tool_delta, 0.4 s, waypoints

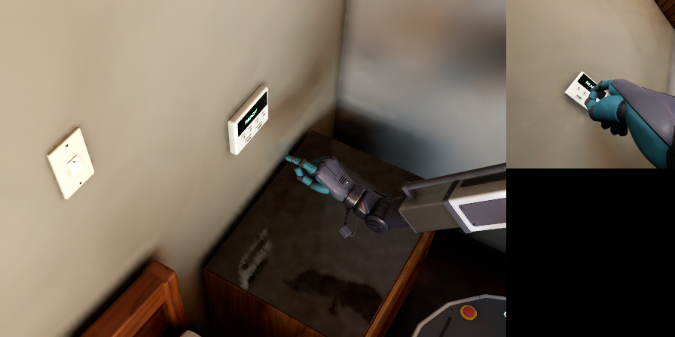R 79 1267 1030, -78 37 51, -31 -93 21, 0, tips 33 78 94, 29 110 115, 5 29 74, -8 26 68, -19 28 65. Camera 2036, -2 77 64, 100 3 0

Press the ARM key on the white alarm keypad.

R500498497500500500500t499498503i499500501m500500501r500500501l501500500
